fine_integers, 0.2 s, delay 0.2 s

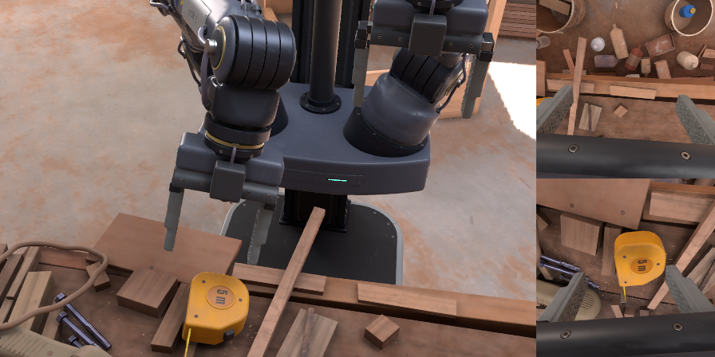R 651 -58 899, 29 -15 -94, -15 97 -20, 84. L 512 144 1033, 0 0 -100, 0 100 0, 110. Camera 1153 89 1408, -77 -13 -62, -18 98 2
65083,-5785,89887,-2616,28346,-2563,8400,51190,14440,103286,3,-31399,-6,11000

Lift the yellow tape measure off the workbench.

65445,-5493,89506,-2636,28279,-2596,8400,51186,14438,103286,2,-31407,-5,11000
